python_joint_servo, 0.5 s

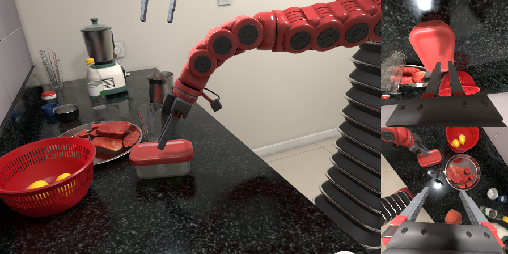R joints 69 31 -34 11 20 -37 141, 688 -235 381, 33 29 -90, 75 -66 6, 80. L joints 31 21 -27 5 -24 -21 2, 775 34 102, 47 -14 -87, 29 96 0, 18. Torso joints 861. Camera 917 691 462, -29 -85 -44, -93 35 -6
right.servo_j([1.207, 0.535, -0.597, 0.185, 0.351, -0.650, 2.460])
right.gripper.move(0.080)
left.servo_j([0.537, 0.360, -0.471, 0.083, -0.417, -0.362, 0.042])
left.gripper.move(0.018)
torso.move(0.861)

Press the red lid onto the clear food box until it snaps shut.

left.servo_j([0.482, 0.353, -0.455, 0.077, -0.446, -0.345, 0.084])
left.gripper.move(0.004)
